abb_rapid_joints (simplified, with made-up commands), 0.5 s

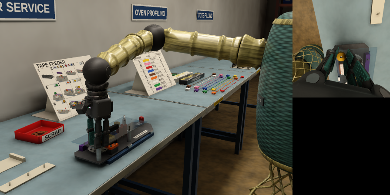R joints 97 23 78 98 95 81 -147, 730 50 92, 0 0 -100, 65 -76 0, 25. Torso joints 619. Base. Camera 550 985 488, 3 -97 -25, -100 -3 2
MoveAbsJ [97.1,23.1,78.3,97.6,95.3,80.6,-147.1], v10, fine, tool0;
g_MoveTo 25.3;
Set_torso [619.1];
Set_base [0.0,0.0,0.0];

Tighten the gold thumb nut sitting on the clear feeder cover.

MoveAbsJ [98.7,22.8,76.1,97.4,96.9,78.8,-91.3], v20, fine, tool0;
g_MoveTo 17.4;
